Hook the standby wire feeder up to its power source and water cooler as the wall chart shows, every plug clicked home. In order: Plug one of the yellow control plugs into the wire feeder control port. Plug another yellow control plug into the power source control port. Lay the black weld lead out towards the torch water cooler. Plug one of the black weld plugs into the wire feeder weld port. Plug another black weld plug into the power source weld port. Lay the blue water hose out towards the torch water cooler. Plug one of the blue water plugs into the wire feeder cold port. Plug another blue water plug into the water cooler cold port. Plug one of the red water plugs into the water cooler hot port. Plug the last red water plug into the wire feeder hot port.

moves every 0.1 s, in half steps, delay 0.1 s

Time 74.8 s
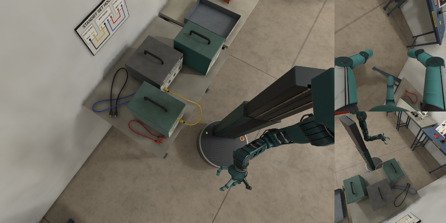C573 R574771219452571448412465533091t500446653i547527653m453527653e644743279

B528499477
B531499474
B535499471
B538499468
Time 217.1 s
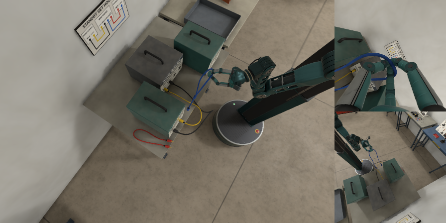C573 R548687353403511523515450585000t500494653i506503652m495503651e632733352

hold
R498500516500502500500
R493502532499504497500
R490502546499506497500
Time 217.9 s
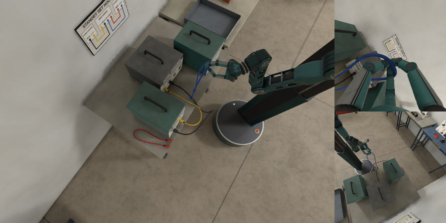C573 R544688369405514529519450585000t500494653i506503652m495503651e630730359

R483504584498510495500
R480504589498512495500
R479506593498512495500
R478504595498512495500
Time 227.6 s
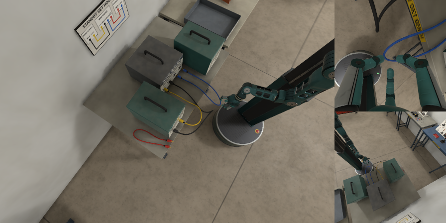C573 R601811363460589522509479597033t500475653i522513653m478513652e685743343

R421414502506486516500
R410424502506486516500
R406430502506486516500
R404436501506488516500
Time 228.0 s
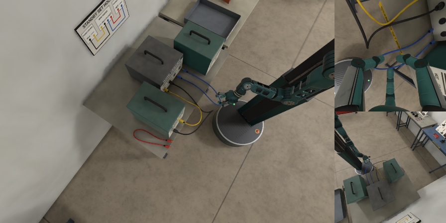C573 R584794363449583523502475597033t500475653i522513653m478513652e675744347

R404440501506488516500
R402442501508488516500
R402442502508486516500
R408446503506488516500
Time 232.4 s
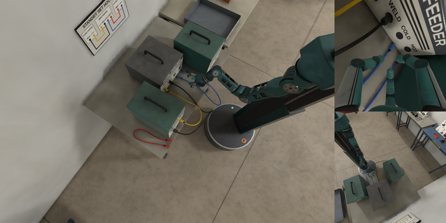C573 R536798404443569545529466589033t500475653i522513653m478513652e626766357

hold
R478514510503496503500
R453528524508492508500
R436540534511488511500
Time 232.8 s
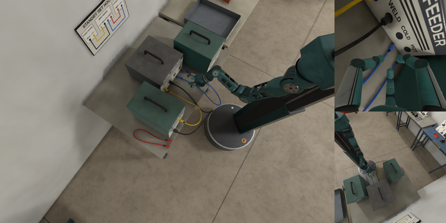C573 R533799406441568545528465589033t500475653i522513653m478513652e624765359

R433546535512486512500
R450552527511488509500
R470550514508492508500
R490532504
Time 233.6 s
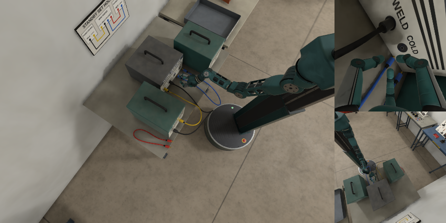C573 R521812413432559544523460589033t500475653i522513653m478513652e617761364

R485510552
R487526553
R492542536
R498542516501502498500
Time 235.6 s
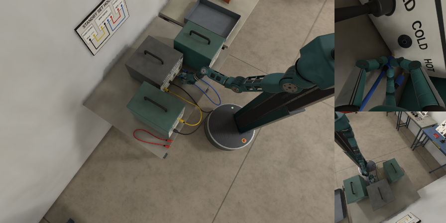C573 R520817421433559545523460588013t500484652i507504649m483510652e614759369

R496460464502500505500t500512494i495497497m515490491
R479478472t500511494i496498498m514491492
R470492488t500511495i497498499m513491493
R479500498m513491493
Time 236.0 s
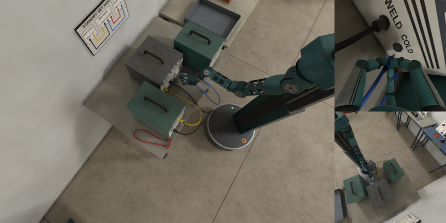C573 R519810415431556546525459588013t500484652i508504649m483510652e615760365

Rm513491493
Rm513491493
R502498501m512490493
Rm512490493
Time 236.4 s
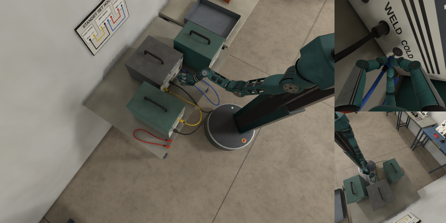C573 R517810415431556546525459588013t500483653i508504650m483510652e614760366

Ri498499499m512490493
Rm512490493
Rm512490493
R497498501502500501500t499511495m512489493
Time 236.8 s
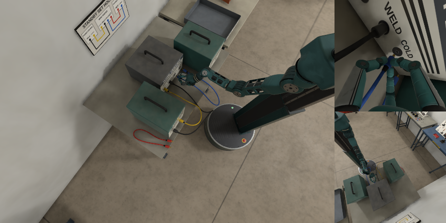C573 R517810415431556546525459588013t500483652i508504650m483510652e614760366

R491494505503500503500t499511495m512489493
R489494506t499511495m512489493
R489496506t499511495m512489493
R491500505t499511495m512489493
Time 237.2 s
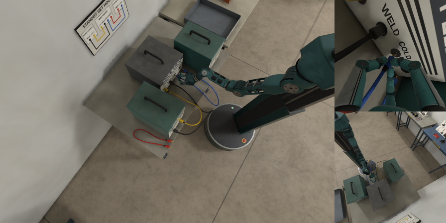C573 R515809416430555546525458587013t500483652i508504649m483510652e613759367

R491500505t499511495i499500500m512489493
R493500506501500503500t499511495m512488493
R494502504503500503500t499511495m513488492
R496502505504498506500t499512495m513488492
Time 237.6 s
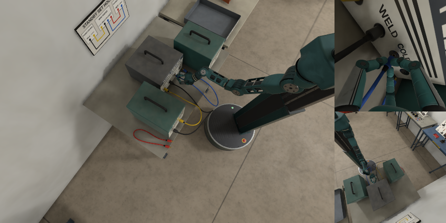C573 R514809417430554546526458587013t500483652i508505650m483510652e611758367

R493502506504498506500t499512495i499500500m513488492
R492502508t499513494i497499499m514487491
R493500506503500503500t499514493i496498498m516486490
Rt499515492i494497497m517485489
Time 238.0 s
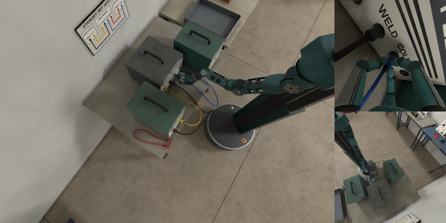C573 R513809417428551547526457586013t500484653i508505650m483510652e611758368

Rt499515492m517485488
Rt499515493m517485489
R494500504t499515493i494497497m517485489
R488500508t499515492i494497497m517485489
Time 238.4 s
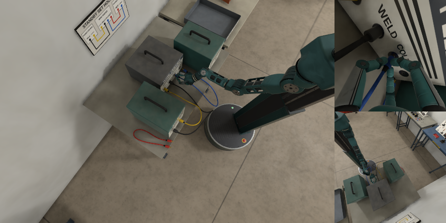C573 R513809418427550547526457586013t500484652i508505650m484509652e611758368

Rt499508496i497498498m509492495
R497498503t500501500i500500501m501500500
R503500499t500499500i501501500m499500500
R505500498t500499500i502501500m499501500
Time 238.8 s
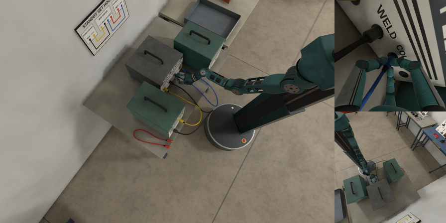C573 R512809418427550547526457586014t500483653i508505650m483510653e611758368

R509502495t500498499i503502500m499501499
R512504492498502499500t500498499i503502500m498501499
R515506491t500494500i509505502m495503500
R513510490t500495500i509505502m496502500
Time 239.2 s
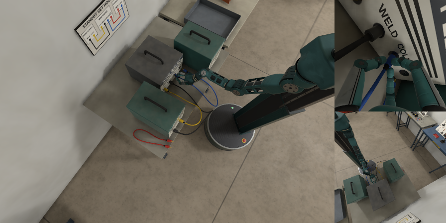C573 R514810417428550548527457586020t500480652i511506650m481511652e613759367

R512516492t500504500i500500502m503498500
R509520495t500505500i498499501m504498500
R505516498t500505500i501501501
R503514499t500505500m504498500
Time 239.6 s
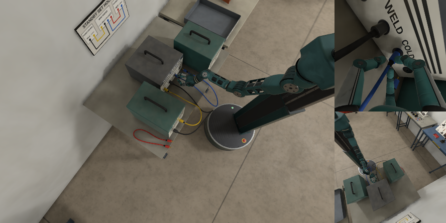C573 R516812416427549548527457586024t500481652i518510653m481511652e615760366

Rt500505500m504498500
Rt500505500m504498500
Rt500505500m504498500
Rt500505500i498499499m504498500
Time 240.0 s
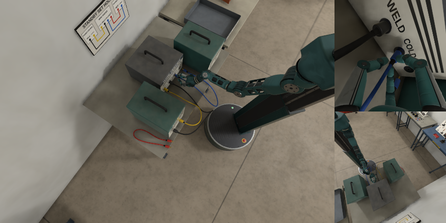C573 R516813415427549548527457586019t500487653i521512653m486508652e615760365

Rt500505500m504498500
Rt500505500m504498500
Rt500500499i498499500m504498500
Rt500499499i499499499m504498500
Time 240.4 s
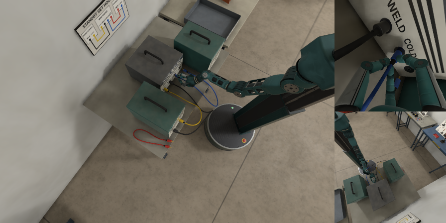C573 R516813415427549548527457586014t500491653i522513653m489506652e615760365

Rm504497500
Rm505497500
Rt500505498i492496497m506497496
R497500501498500495500t500510495i486492494m512493491
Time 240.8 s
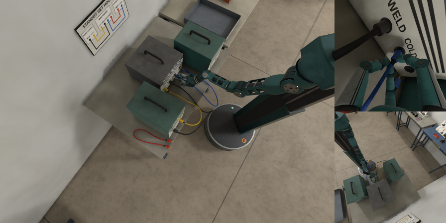C573 R517813415427550548527457586013t500490652i523513652m493504653e615760366

R497494501492500488500t500514493i480488491m517490487
R493492506491500485500
R484496513
R473502517
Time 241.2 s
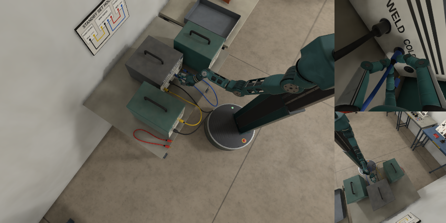C573 R516812416431556546524459588010t500493651i522513652m493504652e612758367

R467504521
R467504523m516491489
R472504521
R477504519
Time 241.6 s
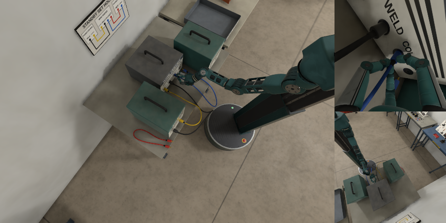C573 R515812416431556545524459588010t500492651i522513651m493504652e610757369

R486504512
R495502507
R502502501
R504502500
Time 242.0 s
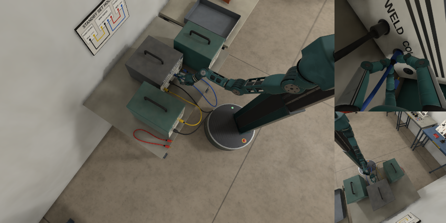C573 R515812416430555546524458588010t500492651i522513652m493504652e612758368

R504502500
hold
Rt500510494i482490492m514492490
Rt500512493i480489491m516491489
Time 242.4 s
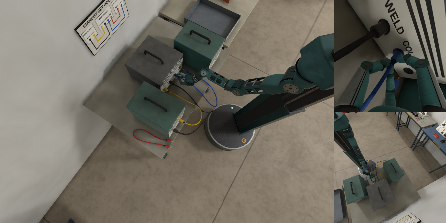C573 R515812416431556546524458588011t500492651i522513652m493504652e612758367

Rt500509494i482490492m513492490
R505502498t500499498i489493496m502499496
R506500496t500487501i496498500m490506500
R509500495t500484501i499500500m486508501
R507498494t500484501m486508501
R506496496t500493501m491505501
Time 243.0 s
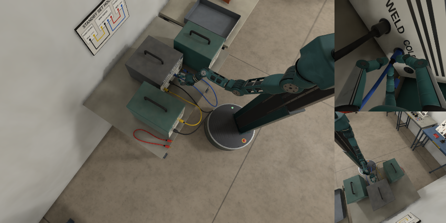C573 R516812415431557545524459588027t500479652i522512653m484509652e613759367

Rm497502500
Rt500501500
hold
hold
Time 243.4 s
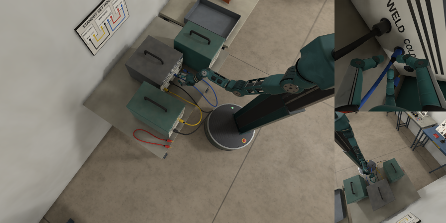C573 R517812415431557545524459588033t500476652i521512652m478513652e613759366

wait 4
R498500499
hold
hold
hold
R503474499
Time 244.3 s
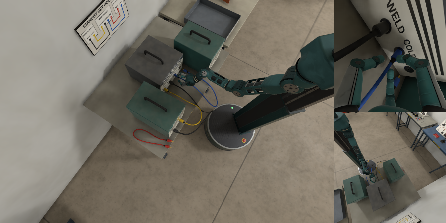C573 R517811415431557545524459588033t500475652i521512652m478513652e613759366

R505450498500502500500
R516440494500510500500
R525448493498518499500
R535478515498526499500
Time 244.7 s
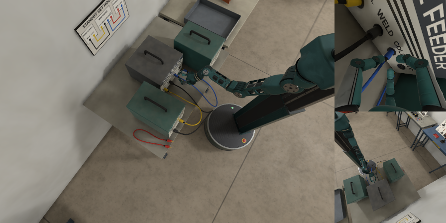C573 R520801414434557549529459586033t500475652i521512652m478513652e617762363

R538510544499530497500
R536534558499532497500
R530538558498530499500
R520544541500524500500
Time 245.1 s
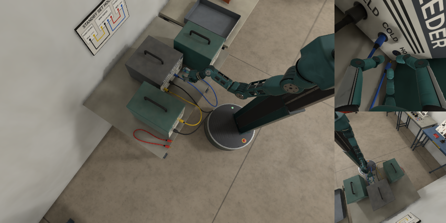C573 R528807426449559563549460578033t500475652i521512652m478513652e619762363

R510542522501516498500
R504528506
R502510501
hold
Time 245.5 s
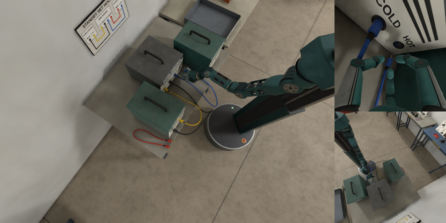C573 R529812428452559565552459575033t500475652i521512652m478513652e618762364

hold
hold
hold
R504504528
R506510554
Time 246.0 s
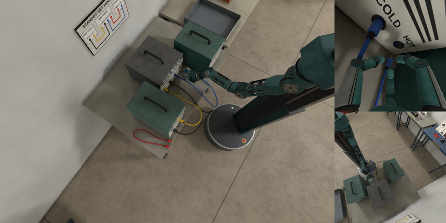C573 R529812428452559565552459575033t500475652i521512652m478513652e617761365

R505526556
R504542536
R504544517
R502534505t500502500i498499500m502499500
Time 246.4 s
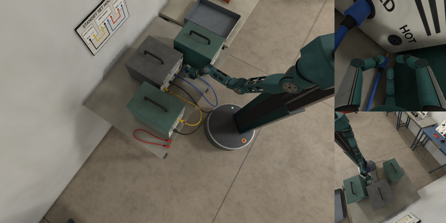C573 R530819438452559565552459575033t500475652i521512652m478513652e614758371

R501522498t500508500i493496500m506496500
R500510500t500511500i490494500m510494500
R500508500t500507500i493496500m507496500
R500508500t500502498i496498497m505497497
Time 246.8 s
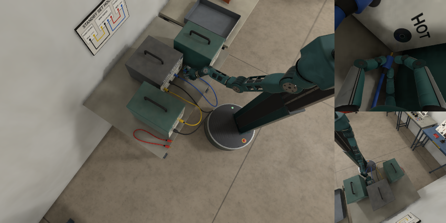C573 R530822438452558565552459575020t500482653i514508652m482510653e613757373

Rt500507495i493496494m511494493
R501508498498500499500t500511493i489494492m515491490
Ri491495494
Rt500513495i492495496m516491492
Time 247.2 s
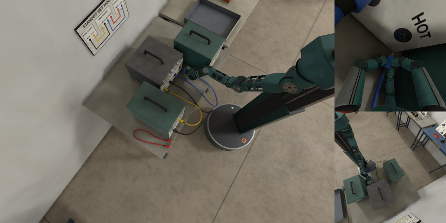C573 R530822438452558565552459575015t500482651i509505648m484509651e612757373

hold
hold
hold
hold
R506488492
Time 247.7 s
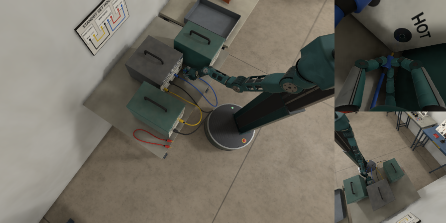C573 R530822438452558565552459575015t500483652i509505649m484509652e613757373

R513468484500500500500
R527448472503498503500t500511495i496497498m513492493
R548444457505496504500t500509495i498499499m512493494
R571456443508494506500t500511495i496498498m513492493
